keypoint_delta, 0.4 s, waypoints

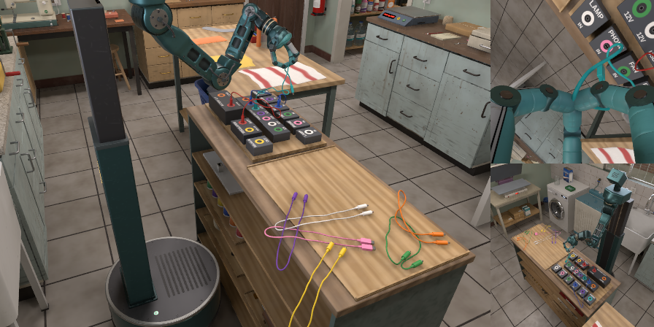R 186 517 1498, 49 87 0, -59 34 74, 0, tips 0 -5 135, 7 4 136, -8 5 137. Base. Camera 1717, 1 54 84, 100 -1 0

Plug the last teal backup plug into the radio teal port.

R490540445522483490526485503t500511491i483490486m517490484 B500500500
